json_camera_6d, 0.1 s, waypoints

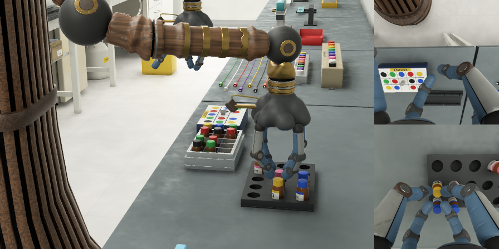R 207 99 1409, 2 95 31, 84 -18 52, 30, tips 0 -25 179, 24 0 178, 0 25 179, -24 0 178. L 22 -200 2076, 3 95 31, -53 -25 81, 12, tips 0 16 179, 146 0 158, 0 -16 179, -146 0 158. Camera 625, -2 -95 -31
{"right": {"position": [0.207, 0.099, 1.409], "rotation": [-0.547, -0.247, 0.800, 0.837, -0.181, 0.516], "gripper": 0.030, "thumb": [0.000, -0.025, 0.179], "index": [0.024, 0.000, 0.178], "middle": [0.000, 0.025, 0.179], "ring": [-0.024, 0.000, 0.178]}, "left": {"position": [0.022, -0.200, 2.076], "rotation": [-0.845, 0.187, -0.501, -0.534, -0.249, 0.808], "gripper": 0.012, "thumb": [0.000, 0.016, 0.179], "index": [0.146, 0.000, 0.158], "middle": [0.000, -0.016, 0.179], "ring": [-0.146, 0.000, 0.158]}}

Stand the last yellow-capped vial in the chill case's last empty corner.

{"right": {"position": [0.207, 0.100, 1.411], "rotation": [-0.546, -0.244, 0.801, 0.837, -0.182, 0.516], "gripper": 0.029, "thumb": [0.000, -0.025, 0.179], "index": [0.024, 0.000, 0.178], "middle": [0.000, 0.024, 0.179], "ring": [-0.024, 0.000, 0.178]}, "left": {"position": [0.022, -0.200, 2.076], "rotation": [-0.845, 0.186, -0.501, -0.534, -0.248, 0.808], "gripper": 0.012, "thumb": [0.000, 0.016, 0.178], "index": [0.146, 0.000, 0.158], "middle": [0.000, -0.016, 0.179], "ring": [-0.146, 0.000, 0.158]}}
